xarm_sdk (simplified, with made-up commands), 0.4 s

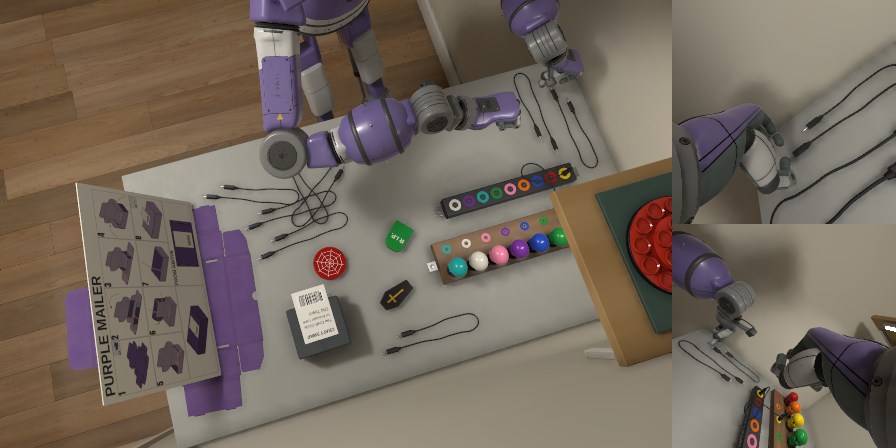R 469 78 215, 36 38 -85, 27 83 48, 0, tips 35 65 102, 20 42 63, 6 40 64, -10 38 59. L 425 361 25, 0 -1 -100, -39 -92 1, 10, tips 18 -29 106, 17 -65 108, 7 -44 74, -10 -40 66. Base. Camera 619 -485 1181, -19 14 -97, 58 81 1
right.set_servo_cartesian([468.8, 78.1, 215.4, 150.7, 11.4, 155.8])
right.set_gripper_position(0)
right.move_thumb(34.8, 64.8, 101.8)
right.move_index(20.3, 42.2, 63.4)
right.move_middle(5.6, 40.4, 63.7)
right.move_ring(-10.5, 38.0, 58.9)
left.set_servo_cartesian([424.9, 361.2, 25.1, 179.7, -0.1, -23.0])
left.set_gripper_position(93)
left.move_thumb(17.6, -28.9, 106.3)
left.move_index(17.4, -64.9, 108.1)
left.move_middle(6.7, -43.8, 73.9)
left.move_ring(-10.0, -40.4, 66.0)
base.move(0.0, 0.0, 0.0)

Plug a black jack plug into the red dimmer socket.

right.move_thumb(34.6, 65.3, 101.9)
right.move_index(20.8, 42.6, 63.7)
right.move_middle(5.7, 40.4, 63.6)
right.move_ring(-10.5, 38.0, 58.8)
left.set_servo_cartesian([432.9, 360.2, 14.1, 179.9, -0.1, -23.0])
left.set_gripper_position(95)
left.move_thumb(17.6, -28.8, 106.3)
left.move_index(17.3, -64.8, 108.0)
left.move_middle(6.7, -43.9, 74.1)
left.move_ring(-10.0, -39.8, 65.3)
base.move(0.3, 0.1, 0.0)
